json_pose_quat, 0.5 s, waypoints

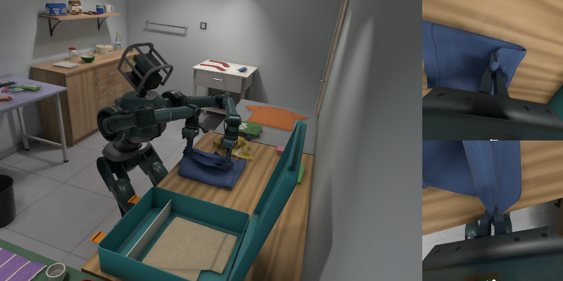R 348 29 888, 4 -9 -99, 30 -95 10, 8. L 551 86 888, 4 -10 -99, 30 -95 10, 7. Base. Camera 1242 -1044 1646, -52 73 -45, 79 61 9
{"right": {"position": [0.348, 0.029, 0.888], "rotation": [0.050, 0.987, 0.151, 0.011], "gripper": 0.008}, "left": {"position": [0.551, 0.086, 0.888], "rotation": [0.050, 0.987, 0.150, 0.012], "gripper": 0.007}, "base": [0.000, 0.000, 0.000]}

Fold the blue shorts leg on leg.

{"right": {"position": [0.347, 0.029, 0.888], "gripper": 0.007}, "left": {"position": [0.551, 0.087, 0.888]}, "base": [-0.009, 0.026, 0.000]}
